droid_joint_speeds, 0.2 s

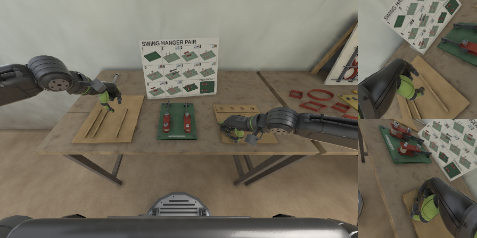R joints 108 74 -124 131 65 -41 29, 389 -221 -2, 0 -1 -100, 80 61 0, 16, tips 17 25 107, 17 68 108, 7 43 74, -10 40 66, -21 39 59. L joints 126 68 -121 119 80 -56 40, 466 266 114, 0 0 -100, -97 26 0, 22, tips 15 -21 124, 15 -72 125, 7 -44 74, -10 -40 66, -21 -39 59. Torso joints 327. Base. Head 0 50. Camera 98 0 461, 64 0 -77, 0 -100 0

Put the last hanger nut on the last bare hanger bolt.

[-0.07, -0.03, -0.01, -0.01, -0.11, 0.01, 0.09, 0.84, 0.000, 0.000, 0.000, 0.000, 0.000, 0.000, 0.000, 0.000, 0.000, 0.000, 0.000, 0.000, 0.000, 0.000, 0.000, 0.00, 0.00, 0.00, 0.00, 0.00, 0.00, 0.00, 0.78, 0.000, 0.000, 0.000, 0.000, 0.000, 0.000, 0.000, 0.000, 0.000, 0.000, 0.000, 0.000, 0.000, 0.000, 0.000, 0.000, 0.000, 0.000, 0.00, 0.00, 0.00]
